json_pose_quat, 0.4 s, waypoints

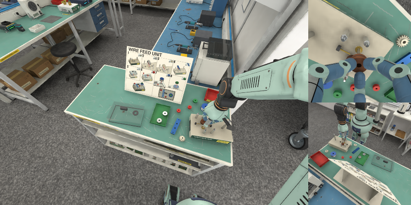R 397 61 951, 1 1 -100, -13 99 1, 15, tips 0 -14 147, 13 7 147, -14 8 147. Base. Camera 41 232 1525, 55 18 -82, 31 -95 0
{"arm": {"position": [0.397, 0.061, 0.951], "rotation": [0.003, -0.064, 0.998, 0.004], "gripper": 0.015, "thumb": [0.000, -0.014, 0.147], "index": [0.013, 0.007, 0.147], "middle": [-0.014, 0.008, 0.147]}, "base": [0.000, 0.000, 0.000]}

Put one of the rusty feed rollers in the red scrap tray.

{"arm": {"position": [0.397, 0.061, 0.954], "rotation": [0.002, -0.064, 0.998, 0.004], "gripper": 0.000, "thumb": [0.000, -0.004, 0.142], "index": [0.000, -0.001, 0.139], "middle": [0.000, 0.000, 0.139]}}
